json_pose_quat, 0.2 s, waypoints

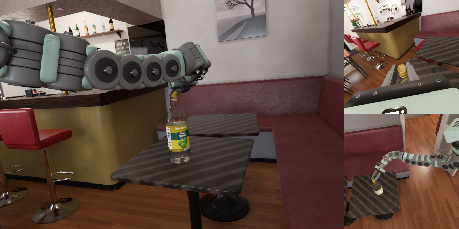R 823 -352 1072, 81 40 -42, 44 -90 0, 30. Base. Camera -244 -409 1173, 98 7 -19, 5 -99 -10
{"arm": {"position": [0.823, -0.352, 1.072], "rotation": [0.122, -0.822, -0.189, -0.523], "gripper": 0.030}, "base": [0.000, 0.000, 0.000]}

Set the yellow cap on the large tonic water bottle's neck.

{"arm": {"position": [0.829, -0.349, 1.072], "rotation": [0.112, -0.840, -0.191, -0.496], "gripper": 0.000}}
